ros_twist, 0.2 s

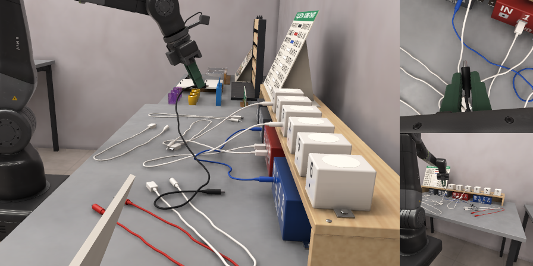R 546 122 191, 41 20 -89, 46 -89 1, 11. Base. Camera 642 -938 362, -8 96 -28, 100 9 1

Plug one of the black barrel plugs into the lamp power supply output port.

twist: {linear: {x: -0.008, y: 0.265, z: -0.002}, angular: {x: 0.01, y: -0.01, z: -0.39}}
gripper: {position: 0.008}
cmd_vel: {linear: {x: 0.000, y: 0.000}, angular: {z: 0.00}}
